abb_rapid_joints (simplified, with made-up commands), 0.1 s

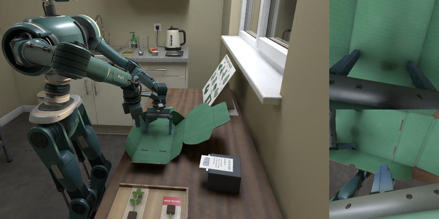R joints 95 40 -121 116 81 -50 52, 388 -112 132, 5 23 -97, 42 -89 -19, 0. L joints 44 20 -67 80 59 -72 -41, 453 30 17, 0 -31 -95, -100 2 0, 103. Torso joints 486. Base. Camera 619 -1022 618, -11 90 -41, 99 12 -2
T_ROB_R: MoveAbsJ [94.9,39.8,-121.2,115.5,81.1,-49.6,52.0], v10, fine, tool0;
T_ROB_R: g_MoveTo 0.0;
T_ROB_L: MoveAbsJ [43.6,20.5,-66.8,80.1,59.1,-71.8,-41.0], v10, fine, tool0;
T_ROB_L: g_MoveTo 103.5;
Set_torso [486.3];
Set_base [0.0,0.0,0.0];

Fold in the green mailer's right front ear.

T_ROB_R: MoveAbsJ [96.0,43.2,-123.1,120.6,78.4,-49.9,63.4], v300, fine, tool0;
T_ROB_R: g_MoveTo 0.3;
T_ROB_L: MoveAbsJ [43.4,20.3,-67.0,79.3,59.2,-71.6,-41.4], v50, fine, tool0;
T_ROB_L: g_MoveTo 104.0;
Set_torso [484.3];
Set_base [0.0,-0.1,0.0];
